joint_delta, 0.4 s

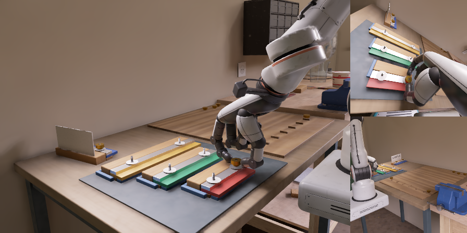R joints -74 -9 137 -64 74 98, 302 291 35, 0 0 -100, 94 -35 0, 13, tips 18 41 155, 31 88 156, 9 63 99, -14 59 88, -30 57 79. Torso joints 435. Camera -38 858 317, 67 -71 -24, -73 -68 -4

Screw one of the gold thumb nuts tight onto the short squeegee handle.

R500500500500500500487t494512499i506489498m500500500r500500499l500500500
